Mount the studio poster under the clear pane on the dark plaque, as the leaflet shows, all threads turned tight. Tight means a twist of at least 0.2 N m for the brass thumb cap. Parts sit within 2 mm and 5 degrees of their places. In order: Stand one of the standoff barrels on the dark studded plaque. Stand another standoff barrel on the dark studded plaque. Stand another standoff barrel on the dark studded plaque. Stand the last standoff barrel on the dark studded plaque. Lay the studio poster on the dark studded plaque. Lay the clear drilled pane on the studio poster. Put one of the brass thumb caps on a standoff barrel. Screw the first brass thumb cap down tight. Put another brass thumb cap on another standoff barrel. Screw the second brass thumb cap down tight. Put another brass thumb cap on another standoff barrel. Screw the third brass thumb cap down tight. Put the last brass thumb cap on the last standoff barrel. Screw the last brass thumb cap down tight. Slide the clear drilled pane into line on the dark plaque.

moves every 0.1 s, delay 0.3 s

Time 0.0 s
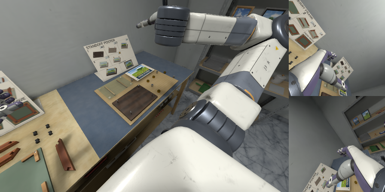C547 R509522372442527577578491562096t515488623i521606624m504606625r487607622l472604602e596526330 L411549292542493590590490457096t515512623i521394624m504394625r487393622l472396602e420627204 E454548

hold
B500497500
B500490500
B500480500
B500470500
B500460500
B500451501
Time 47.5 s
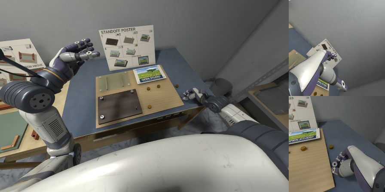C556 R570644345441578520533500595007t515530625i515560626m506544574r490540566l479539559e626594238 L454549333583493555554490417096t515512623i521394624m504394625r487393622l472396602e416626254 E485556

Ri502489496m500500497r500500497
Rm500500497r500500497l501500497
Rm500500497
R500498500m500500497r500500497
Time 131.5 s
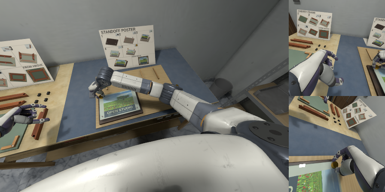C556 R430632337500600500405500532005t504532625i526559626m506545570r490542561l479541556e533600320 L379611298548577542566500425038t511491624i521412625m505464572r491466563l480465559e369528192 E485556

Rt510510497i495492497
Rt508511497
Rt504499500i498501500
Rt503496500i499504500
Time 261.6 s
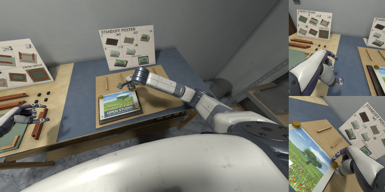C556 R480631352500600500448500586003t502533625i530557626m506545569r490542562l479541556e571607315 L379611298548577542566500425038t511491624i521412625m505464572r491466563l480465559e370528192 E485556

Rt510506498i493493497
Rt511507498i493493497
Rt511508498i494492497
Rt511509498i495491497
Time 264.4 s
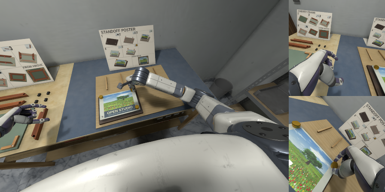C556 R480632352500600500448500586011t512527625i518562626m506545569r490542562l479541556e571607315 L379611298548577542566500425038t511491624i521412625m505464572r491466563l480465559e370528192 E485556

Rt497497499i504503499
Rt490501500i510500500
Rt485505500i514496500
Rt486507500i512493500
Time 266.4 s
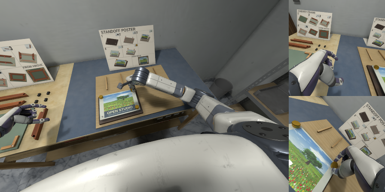C556 R480632352500600500448500586011t514527625i517562626m506545569r490542562l479541556e571607315 L379611298548577542566500425038t511491624i521412625m505464572r491466563l480465559e370528192 E485556

Rt492499500i507501500
Rt487503500i513497500
Rt486506500i514494500
Rt491508500i509493500
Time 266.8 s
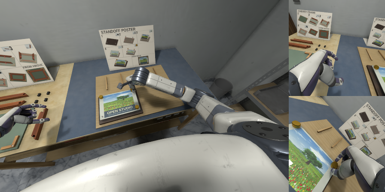C556 R480632352500600500448500586017t516524625i515566626m506545569r490542562l479541556e571607315 L379611298548577542566500425038t511491624i521412625m505464572r491466563l480465559e370528192 E485556

Rt499509500i501492499
Rt506511499i495490498
Rt508510499i493489497
Rt509506499i495492498
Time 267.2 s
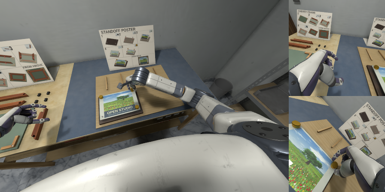C556 R480632352500600500448500586010t501528625i531561626m506545569r490542562l479541556e571607315 L379611298548577542566500425038t511491624i521412625m505464572r491466563l480465559e370528192 E485556

Ri495493498
Rt510505499i495493497
Rt510506499i494493497
Rt511507498i494493496
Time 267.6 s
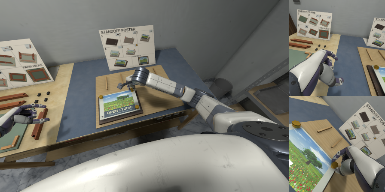C556 R480632352500600500448500586003t502533625i528557626m506545569r490542562l479541556e571607315 L379611298548577542566500425038t511491624i521412625m505464572r491466563l480465559e370528192 E485556

Rt511508498i494493497
Rt510509497i494492497
Rt509510497i495491497
hold
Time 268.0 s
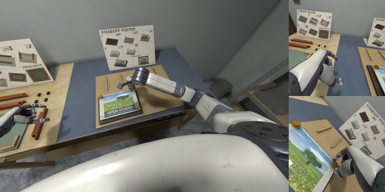C556 R480632352500600500448500586009t507529625i523560626m506545569r490542562l479541556e571607315 L379611298548577542566500425038t511491624i521412625m505464572r491466563l480465559e370528192 E485556

Rt503499500i498501500
Rt501496500i499505500
Ri501505500
Rt495498500i505503500
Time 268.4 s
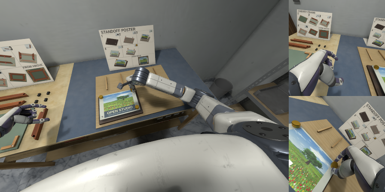C556 R480632352500600500448500586011t515527625i516562626m506545569r490542562l479541556e571607315 L379611298548577542566500425038t511491624i521412625m505464572r491466563l480465559e369528192 E485556

Rt489501500i511499500
Rt485505500i514495500
Rt488508500i511493500
Rt496509499i504492499
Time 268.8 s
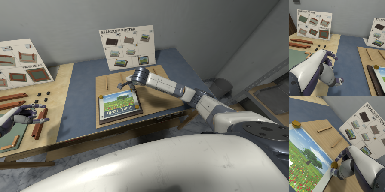C556 R480632352500600500448500586017t515524625i517567626m506545569r490542562l479541556e571607315 L379611298548577542566500425038t511491624i521412625m505464572r491466563l480465559e370528192 E485556

Rt503510499i497490498
Rt508511499i494489498
Rt509506500i495492498
Ri495493498
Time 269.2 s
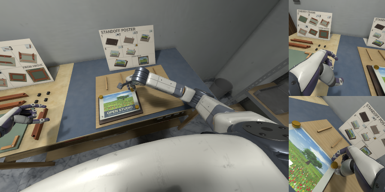C556 R480632352500600500448500586008t500530625i531560626m506545569r490542562l479541556e571607315 L379611298548577542566500425038t511491624i521412625m505464572r491466563l480465559e370528192 E485556

Rt509506499i495493497
Rt510506499i494493497
Rt511506498i494493497
Rt511507498i493493497
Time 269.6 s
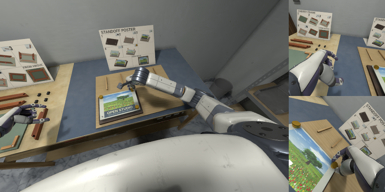C556 R480632352500600500448500586004t503532625i528558626m506545569r490542562l479541556e571607315 L379611298548577542566500425038t511491624i521412625m505464572r491466563l480465559e370528192 E485556

Rt511508497
Rt510510497i495491496
Ri497490497
Rt503500500i496501500
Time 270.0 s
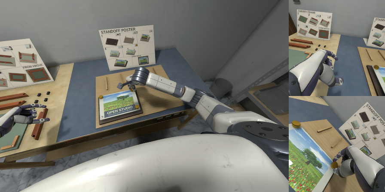C556 R480632353500600500448500586009t509529625i522561626m506545569r490542562l479541556e571607315 L379611298548577542566500425038t511491624i521412625m505464572r491466563l480465559e370528192 E485556

Rt502497500i498504500
Rt501496500i499504500
Rt497497500i503503500
Rt491500500i509500500
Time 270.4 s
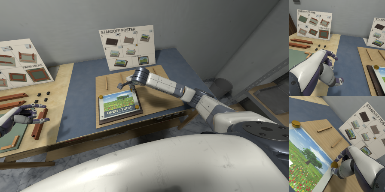C556 R480632352500600500448500585012t515527625i516563626m506545569r490542562l479541556e571607315 L379611298548577542566500425038t511491624i521412625m505464572r491466563l480465559e369528192 E485556

Rt486504500i514496500
Rt486507500i513494500
Rt492508499i507493499
Rt501509499i500491498
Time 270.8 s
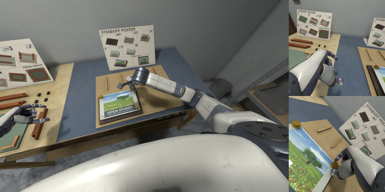C556 R480632352500600500448500586017t513523625i518566626m506545569r490542562l479541556e571607315 L379611298548577542566500425038t511491624i521412625m505464572r491466563l480465559e370528192 E485556

Rt507511499i495489498
Rt508510499i494490498
Rt509506500i495493498
Ri494493497
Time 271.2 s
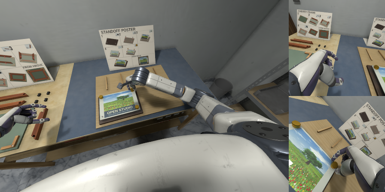C556 R480632352500600500448500586005t501532624i530558625m506545569r490542562l479541556e571607315 L379611298548577542566500425038t511491624i521412625m505464572r491466563l480465559e370528192 E485556

Rt510505499i494493497
Rt511506498i494493497
Rt512507498i494493497
Rt512508498i494492497
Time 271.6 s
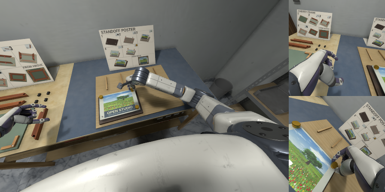C556 R480631353500600500448500586004t503532625i528558626m506545569r490542562l479541556e571607315 L379611298548577542566500425038t511491624i521412625m505464572r491466563l480465559e370528192 E485556

Rt511509498i494491497
Rt509510497i495491497
hold
Rt502498499i498502499
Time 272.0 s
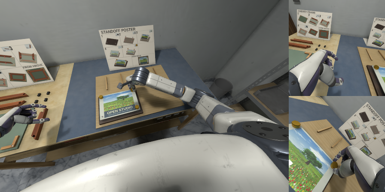C556 R480632353500600500448500586010t510528625i521561626m506545569r490542562l479541556e571607315 L379611298548577542566500425038t511491624i521412625m505464572r491466563l480465559e370528192 E485556

Rt501496500i500505500
Rt499496500i502504500
Rt494498500i507502500
Rt488502500i512498500
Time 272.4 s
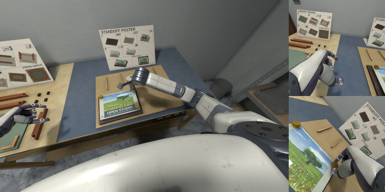C556 R480632352500600500448500586012t516527625i515563626m506545569r490542562l479541556e571607315 L379611298548577542566500425038t511491624i521412625m505464572r491466563l480465559e370528192 E485556

Rt485506500i513494500
Rt489508500i509493500
Rt497509500i502492499
Rt505511499i496490498
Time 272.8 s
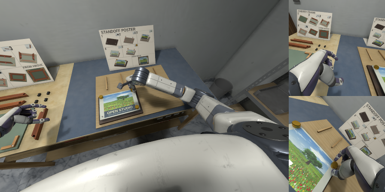C556 R480632352500600500448500586017t510523625i522566626m506545569r490542562l479541556e571607315 L379611298548577542566500425038t511491624i521412625m505464572r491466563l480465559e370528192 E485556

Rt508511499i494489497
Rt509507499i495492498
Rt509506499
Rt510506499i495493497
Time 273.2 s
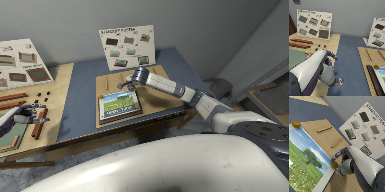C556 R480632352500600500448500586004t501532625i529558626m506545569r490542562l479541556e571607315 L379611298548577542566500425038t511491624i521412625m505464572r491466563l480465559e370528192 E485556

Rt510506499i494493497
Rt511506498i493493496
Rt511507498i493493497
Rt512508498i494492497
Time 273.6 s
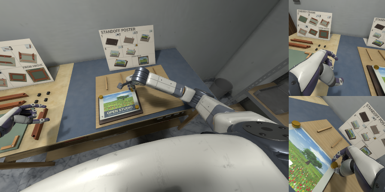C556 R480632352500600500448500586006t504531625i527558626m506545569r490542562l479541556e571607315 L379611298548577542566500425038t511491624i521412625m505464572r491466563l480465559e369528192 E485556

Ri495491497
Rt509510497
Rt505499500i497501500
Rt504496500i499504500
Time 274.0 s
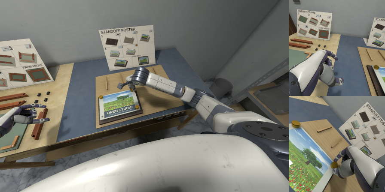C556 R480632353500600500448500586011t511528625i519562626m506545569r490542562l479541556e571607315 L379611298548577542566500425038t511491624i521412625m505464572r491466563l480465559e370528192 E485556

Rt503496500i500505500
Rt497498500i504503500
Rt490501500i510500500
Rt485505500i513495500
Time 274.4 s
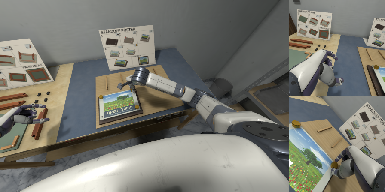C556 R480632352500600500448500585015t516525625i515565626m506545569r490542562l479541556e571607315 L379611298548577542566500425038t511491624i521412625m505464572r491466563l480465559e369528192 E485556

Rt487507500i513493500
Rt494508499i506492499
Rt502510499i498491498
Rt508511499i494489498
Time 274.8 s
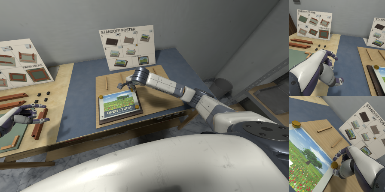C556 R480632352500600500448500586014t504526625i527564626m506545569r490542562l479541556e571607315 L379611298548577542566500425038t511491624i521412625m505464572r491466563l480465559e370528192 E485556

Rt509507500i494492498
Rt509506500
Rt509506499i495493497
Rt510506499i495493497
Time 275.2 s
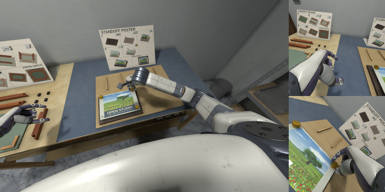C556 R480632352500600500448500586003t502533625i529557626m506545569r490542562l479541556e571607315 L379611298548577542566500425038t511491624i521412625m505464572r491466563l480465559e370528192 E485556

Rt511506498i494493497
Rt512507498i493493497
Rt512507498i493493497
Rt512509498i494492497
R501500500500500500500t511510498i495491497
